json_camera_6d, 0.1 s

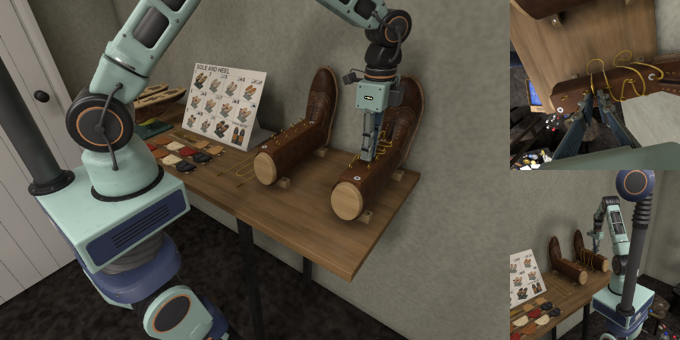R 286 -47 714, 9 84 54, 66 -45 60, 13. Base. Camera 534, -8 -84 -54
{"arm": {"position": [0.286, -0.047, 0.714], "rotation": [-0.747, -0.305, 0.591, 0.659, -0.454, 0.600], "gripper": 0.013}, "base": [0.000, 0.000, 0.000]}

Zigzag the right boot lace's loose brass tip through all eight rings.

{"arm": {"position": [0.283, -0.066, 0.704], "rotation": [-0.747, -0.304, 0.591, 0.659, -0.455, 0.599], "gripper": 0.016}, "base": [0.000, 0.000, 0.000]}
